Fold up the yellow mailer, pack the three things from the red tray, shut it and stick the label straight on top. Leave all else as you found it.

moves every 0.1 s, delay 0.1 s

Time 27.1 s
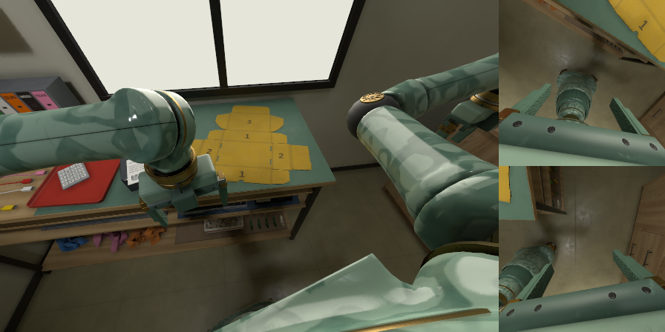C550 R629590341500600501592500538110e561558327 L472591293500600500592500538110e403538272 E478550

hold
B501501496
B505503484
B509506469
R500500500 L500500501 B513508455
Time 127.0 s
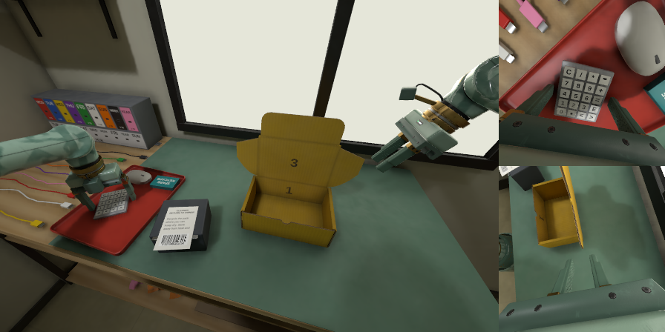C538 R578571341453588511522500597030e613534264 L394614346500600501593500537102e373544278 E514538

hold
L500499499500500500497
hold
L500499500500500499497
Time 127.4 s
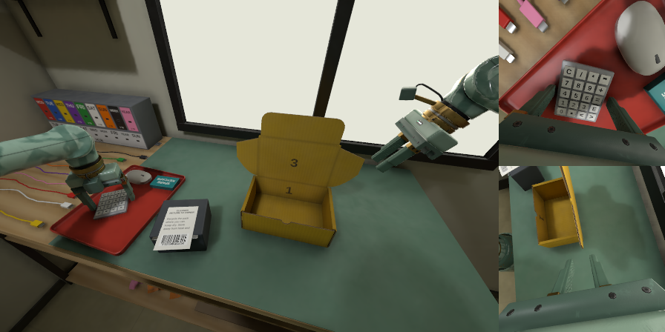C538 R578571341453588511523500597030e613534264 L394614346500600501593500537096e373544278 E514538

hold
L500500499500500500497
hold
L500499499500500500497
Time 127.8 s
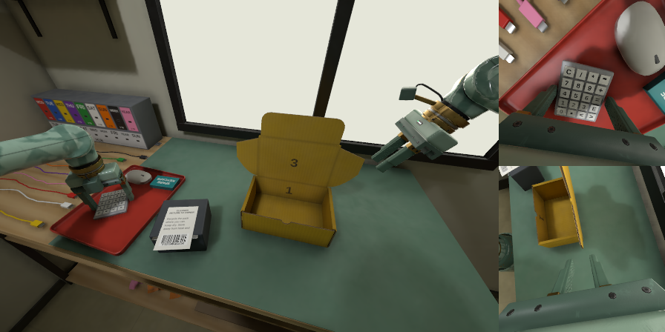C538 R578571341453588511522500597030e613534264 L394614346501600501593499537090e373544278 E514538

L500499500
L500499500500500500497
hold
L500500499500500500497
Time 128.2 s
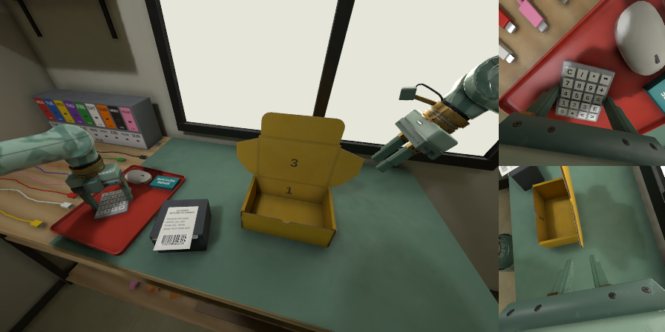C538 R578571341453588511522500597030e613534264 L394614346501600500593499537084e373544278 E514538

hold
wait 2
L500484500
L500468500e498490497
L501461500
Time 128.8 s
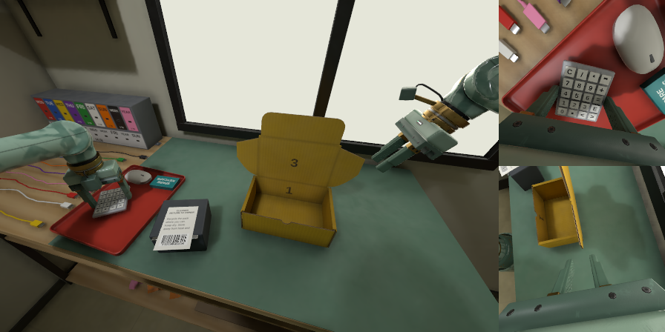C538 R578571341453588511522500597030e613534263 L394610346501600500593499537084e373543278 E514538

L503462499500501501500
L509467499500502501500
L517473500500503500500
L528479500500505500500
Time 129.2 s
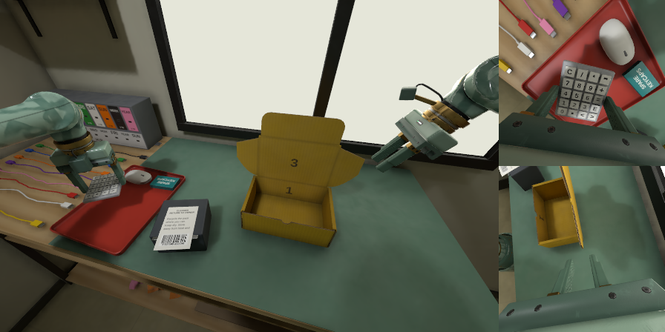C538 R578571341453588511522500597030e613534264 L397595346500600501594500535084e373539277 E514538

L537485500500507500500
L546490500500509500500
L552495500500511500500
L555497500500511500500e520490524
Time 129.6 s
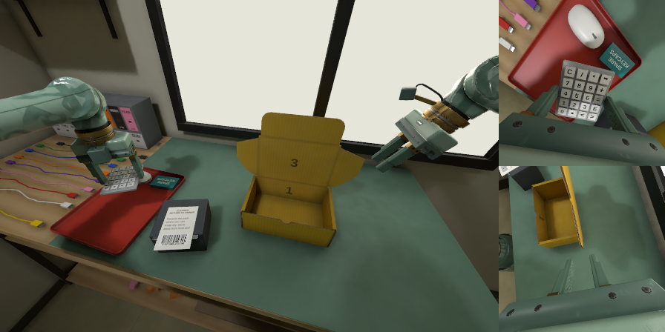C538 R578571341453588511522500597030e613534264 L414589346500600501597500524084e377536282 E514538

L557498500500511499500e523490525
L557498499500511499500e527489526
L557498499500511499500e530490526
L557497500500511499500e533492526
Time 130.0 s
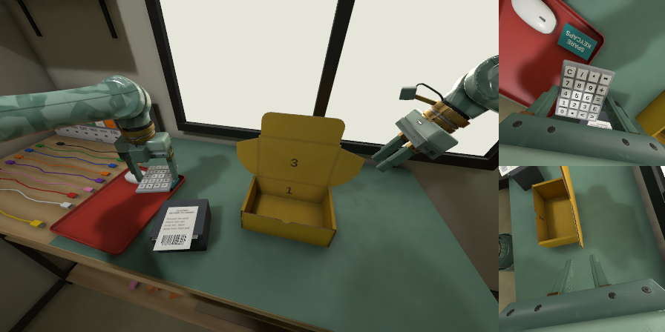C538 R578571341453588511522500597030e613534263 L439589347500600501600500507084e387532293 E514538

L557498500500511500500e537494526
L557498499500510500500
L557498497500509499500
L557499495500507499500
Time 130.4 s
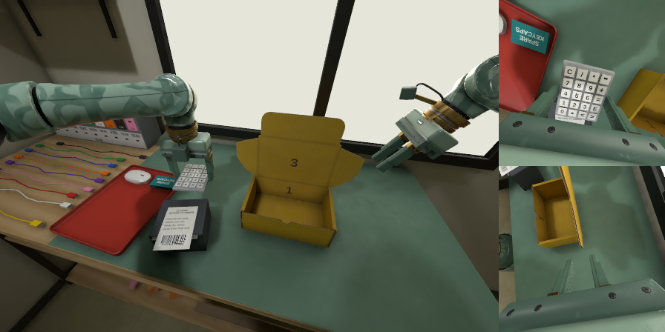C538 R578571341453588511522500597030e613534263 L464588347500600500600500491084e403529305 E514538

L557499493500506499500
L556499491501505500500
R500499499 L556500490501504500500
L555500489500503499500
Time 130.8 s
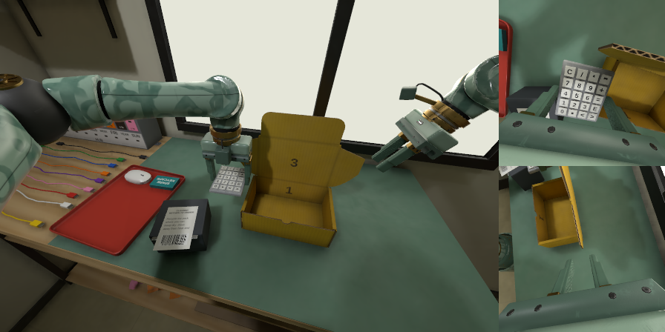C538 R578571341453588511522500597030e613534263 L489588344500600500598500482084e422527312 E514538

L554500489500503499500
L547503490
L538508492501501499500
L524515495500501499500
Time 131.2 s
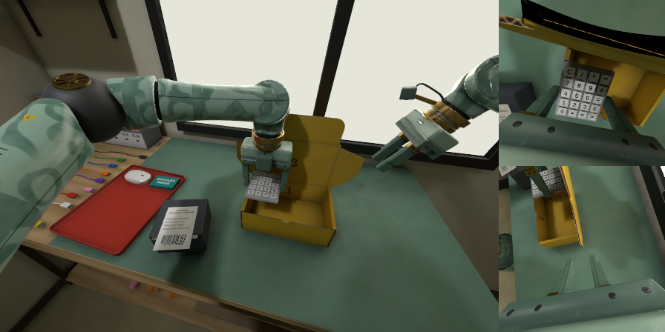C538 R578571341453588511523500597030e613534263 L511590340500600500598500479084e442527314 E514538

L513522497
L505529499
L501533499
L500533500
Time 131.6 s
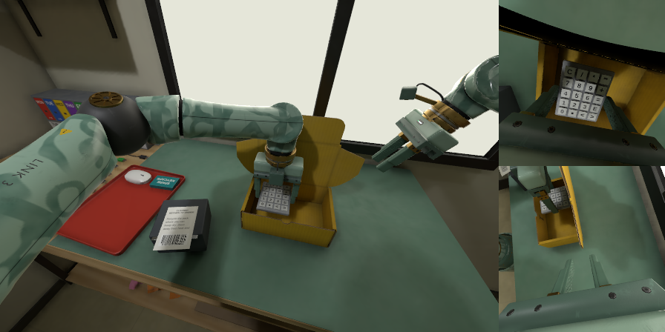C538 R578571341453588511522500597030e613534263 L517601339501600500598499478084e449533315 E514538

L499530500
L499524500
L499517500
L500509499
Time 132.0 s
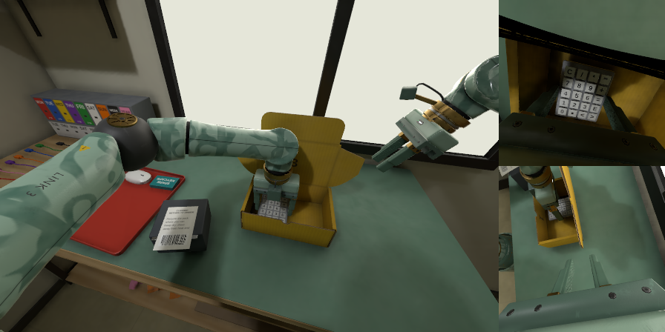C538 R578571341453588511522500597030e613534263 L517613339501600500598499478084e450541315 E514538

hold
hold
hold
L500499500
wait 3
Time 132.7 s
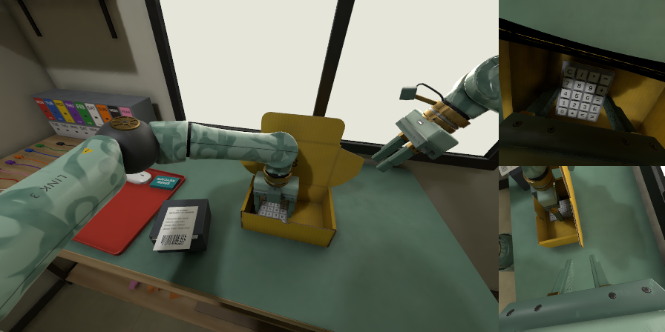C538 R578571341453588511523500597030e613534263 L517614339501600500598499478084e450543315 E514538

L500500499500500500510
hold
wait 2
L499498499
L499485499
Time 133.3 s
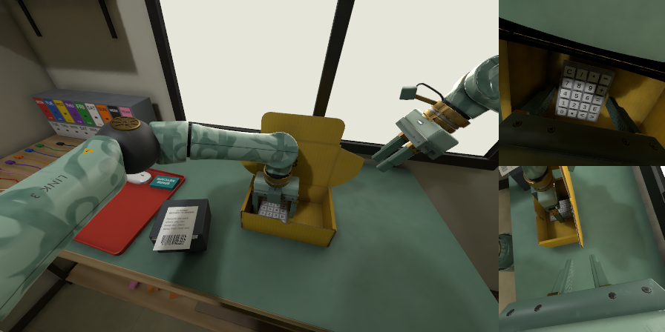C538 R578571341453588511522500597030e613534263 L517614339501600500598499478094e450543315 E514538

L500467499
L499456500
L496455500500500500497
L486460501500501500500
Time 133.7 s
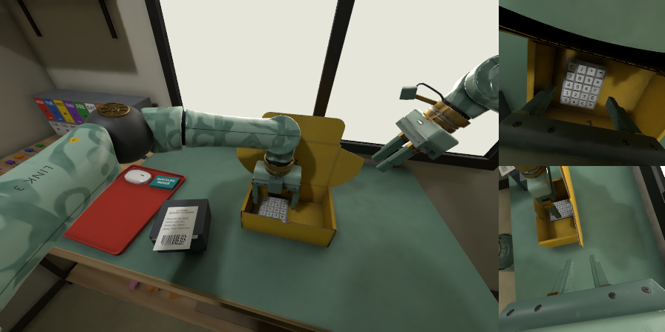C538 R578571341453588511522500597030e613534263 L517603339501600500598499478094e449536315 E514538

L473468503500502501497
L460479507500506501500
L450490511500511501497
L444497513499514501500
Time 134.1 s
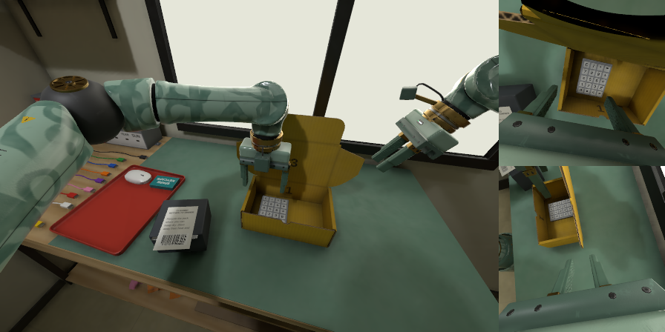C538 R578571341453588511522500597030e613534264 L506589340501600501596500474088e438528314 E514538

L442500514499516501497
L442501515499518501500
L443503516499520502497
L444505517499522502500
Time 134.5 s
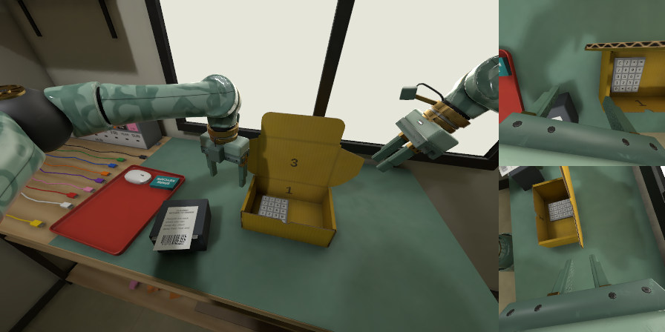C538 R578571341453588511522500597030e613534263 L481588346500600500587500452082e418531312 E514538

L444505519499524502497
L444506520500526502500
L445507520500527502497
L445508520499527502500
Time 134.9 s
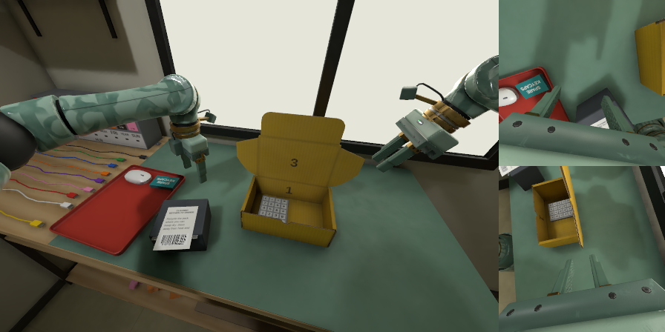C538 R578571341453588511523500597030e613534263 L457590354497600499564501424076e404537307 E514538

L445508521499528502497
L446508521500528502500
L445508521500529503497
L445507521500529502500
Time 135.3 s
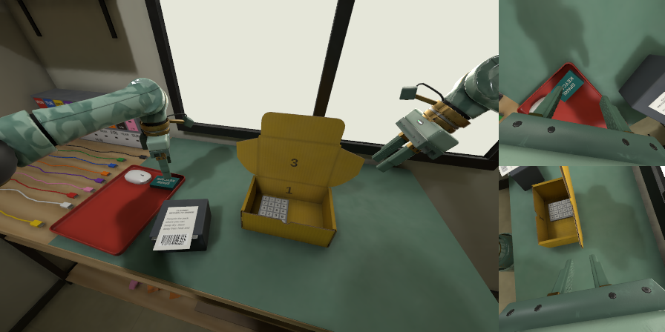C538 R578571341453588511523500597030e613534263 L433594363494600499528501404070e397543303 E514538

L445507521500528502497
L445508522500528502500
L447507522500528502500e506504503
L463505515501520502500e505501503
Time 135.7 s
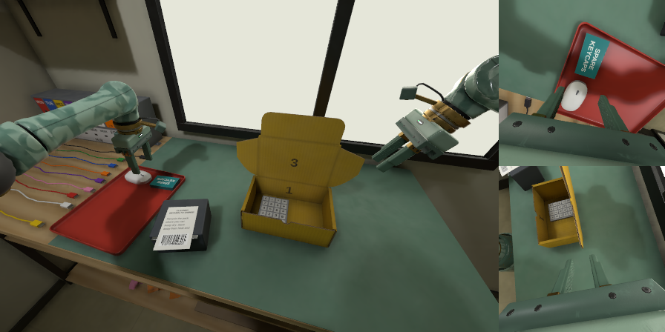C538 R578571341453588511523500597030e613534263 L408598372492600500485499401064e396547302 E514538

L485501506
L498499501
hold
L501500500500500500503
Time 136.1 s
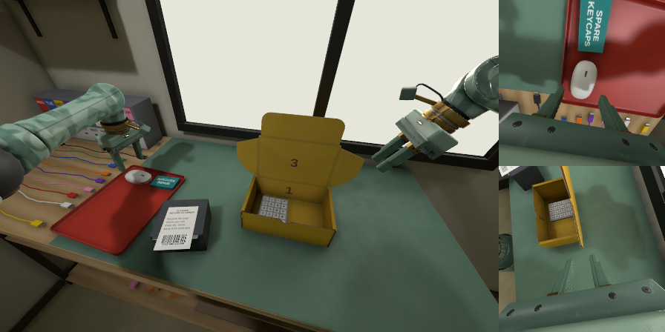C538 R579571341453588511523500597030e613534264 L398599376491600502468499405064e397548303 E514538

L501507499500500499500
L502517498499499497500
L502522497499499496500
L502522498499499497500
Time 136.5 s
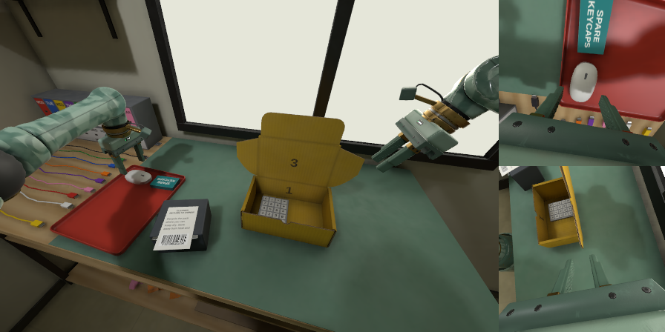C538 R578571341453588511523500597030e613534264 L399603376493600501468499405067e397549303 E514538

L501520498
L501517499
L501512499
L500507500
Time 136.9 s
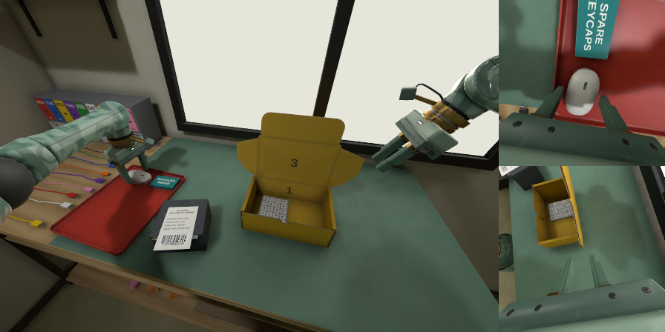C538 R578571341453588511522500597030e613534264 L399612375495600500469499405067e398553303 E514538

L500503500
hold
hold
L499499499500500500497
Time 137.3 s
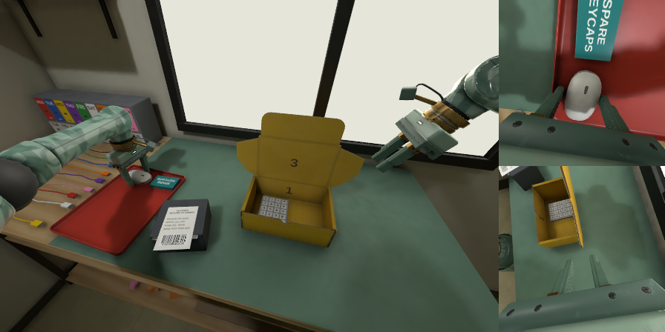C538 R578571341453588511523500597030e613534263 L400614375495600501469499405067e398554303 E514538

hold
L500499499500500500497
hold
L500499499500500500497
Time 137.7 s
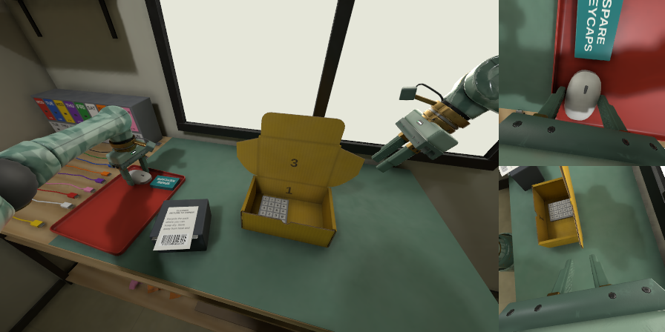C538 R579571341453588511523500597030e613534263 L400614375495600500469499405061e398554303 E514538

hold
L500499500500500500497
hold
L500500500501500500497
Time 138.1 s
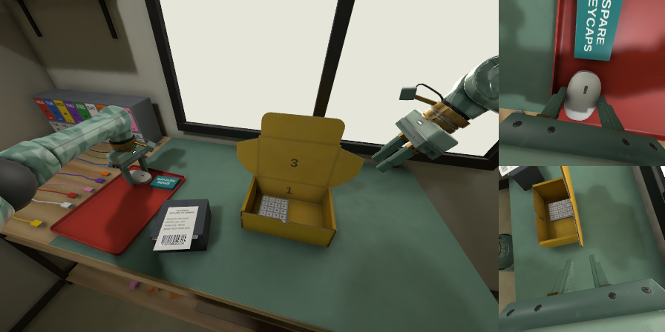C538 R579571341453588511522500597030e613534264 L400614375495600500469499405056e398554303 E514538

hold
hold
hold
L500484499
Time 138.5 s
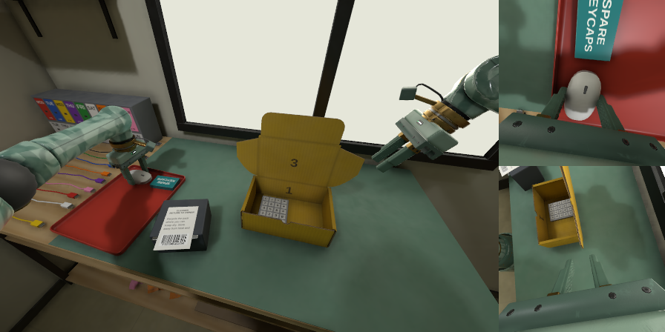C538 R578571341453588511523500597030e613534264 L400614375495600501469500405056e398554303 E514538

L501469499500499500500
L506464497500496500500
L514469494500492500500
L526477489500485500500
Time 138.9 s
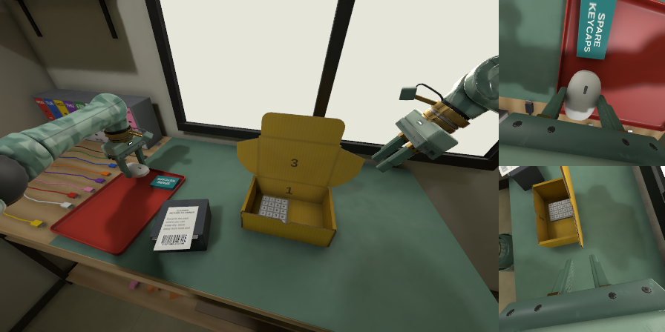C538 R579571341453588511522500597030e613534264 L401604375495600501472499404055e397550302 E514538

L537483485499478500500e496488498
L546488481499473500500e499489500
L550491479499470500500e502490501
L552491479500468499500e505489504
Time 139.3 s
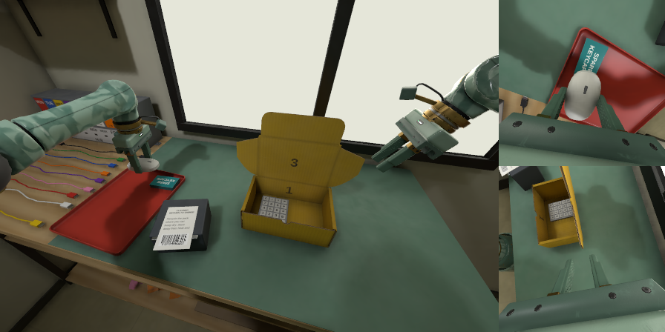C538 R578571340453588511522500597030e613534263 L415596369495600499502500400055e395545301 E514538

L552492479500469499500
L553492479499469499500
L553492479499469500500
L553492478499468500500
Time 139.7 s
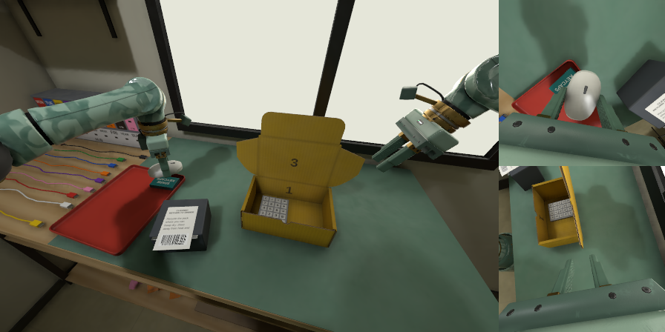C538 R578571340453588511522500597030e613533263 L438593360496600498547500412055e398541303 E514538

L552492479499469499500
L552492480500472499500
L552493481500474500500
L554494482500478500500
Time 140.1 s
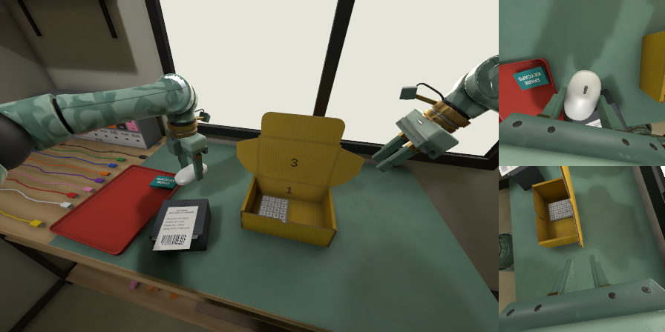C538 R578571340453588511522500597030e613533263 L461590352498600496581500441055e407535308 E514538

L554496483499482499500
L554497484500487499500
L555498485500492500500
L555499487500495500500
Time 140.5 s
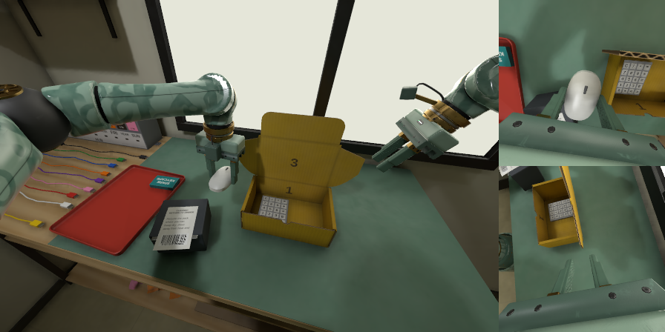C538 R578571340453588511522500597030e613533263 L485588345499600495594500466055e422530313 E514538

L556499488500496499500
L555500488500496499500
L556500487500497499500
L556500487500497499500
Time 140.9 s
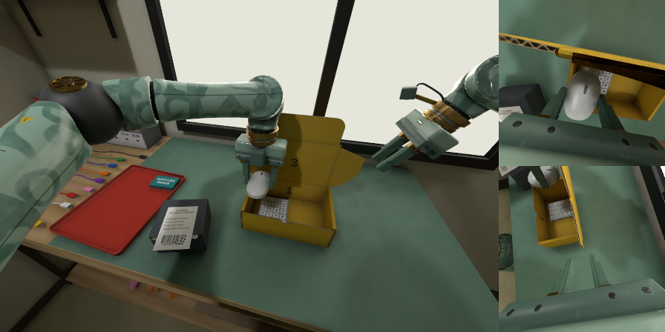C538 R578571340453588511522500597030e613533263 L509588340499600495596500473055e443528314 E514538

L554500488501497499500
L546504490501498499500
L537509491500498499500
L523515495
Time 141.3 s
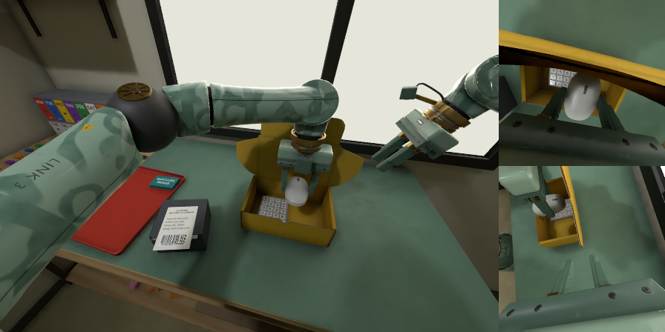C538 R578571340453588511522500597030e613533263 L532589335499600495597500477055e465530311 E514538

L512522497
L505529499
L502533500
L500533500
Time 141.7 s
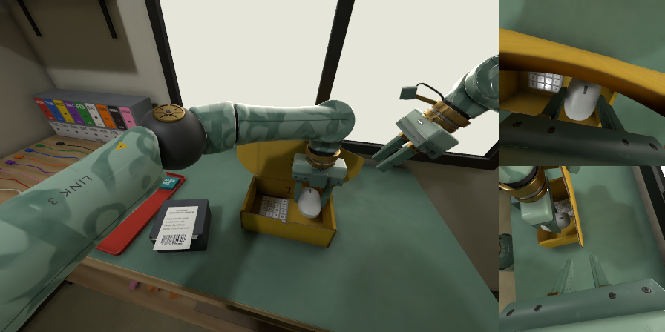C538 R578571340453588511522500597030e613533263 L539599333500600495598499478055e473537309 E514538

L499530499
L499524499
L500517500
L500508500
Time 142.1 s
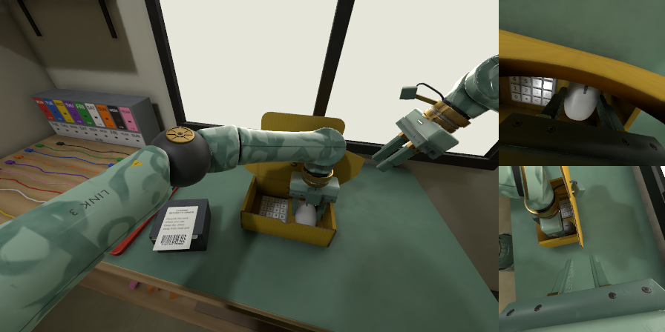C538 R578571340453588511522500597030e613533263 L539612333500600495598499478055e473545309 E514538

hold
L499500499
hold
L500500500500500500510
hold
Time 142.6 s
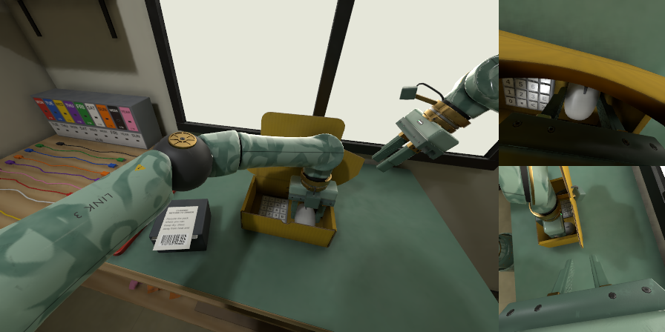C538 R578571340453588511523500597030e613534263 L539614333500600495598499478055e474546309 E514538

hold
hold
L499499499
hold
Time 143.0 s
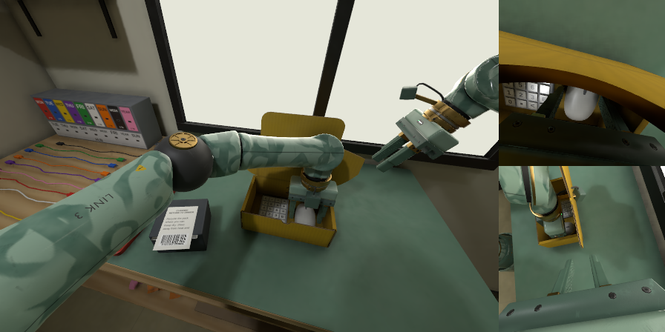C538 R578571340453588511522500597030e613534263 L539614334500600495598499478065e474546308 E514538

L500496500
L500478500e500484500
L499460500
L496451500
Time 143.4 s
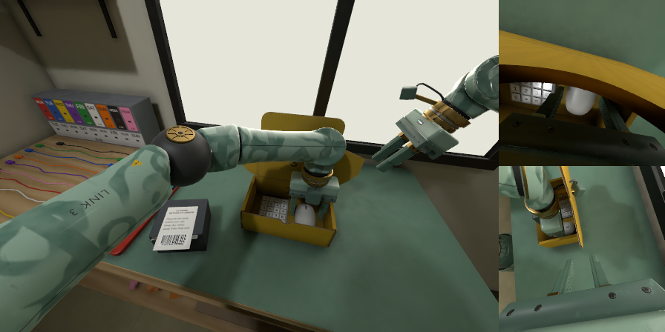C538 R578571341453588511522500597030e613534263 L539608334500600495598499478065e473544309 E514538

L492455500500500500497
L478464503500501501500
L463473506500503501500
L450485510500505500500
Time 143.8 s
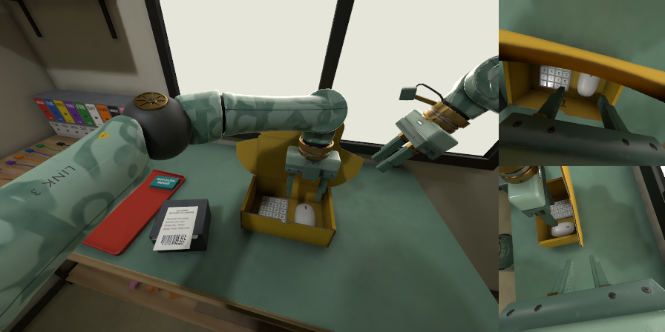C538 R578571341453588511523500597030e613534264 L532591335500600496597499477062e467532310 E514538

L441495513500508500500
L437499514500510500500
L437500514499510500500
L438500514499510500500
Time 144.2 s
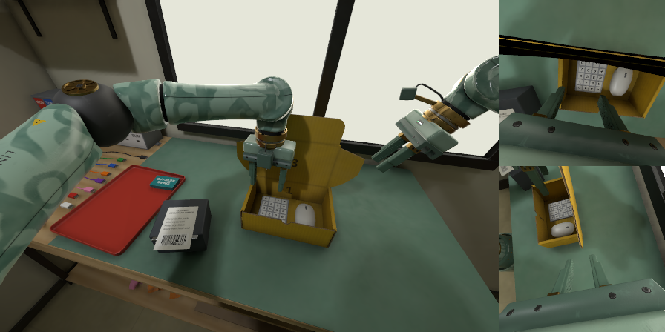C538 R578571341453588511522500597030e613534263 L508588340500600496594499465062e444529315 E514538

L438501515500511500500
L440502515500514500500
L443504516500516500500
L446506517500520500500
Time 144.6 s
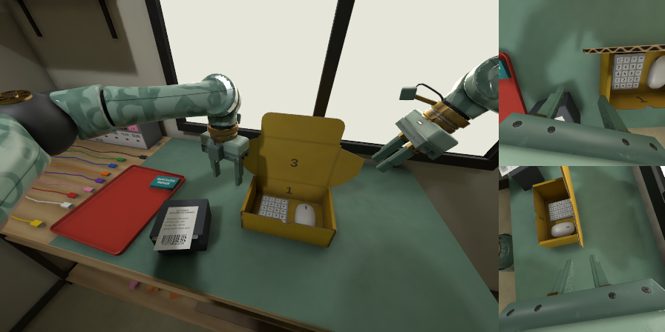C538 R578571341453588511522500597030e613534263 L481588347500600496585498448062e421532313 E514538

L449506517501524500500
L452508518501527500500
L454509519501529500500
L455510519501531499500
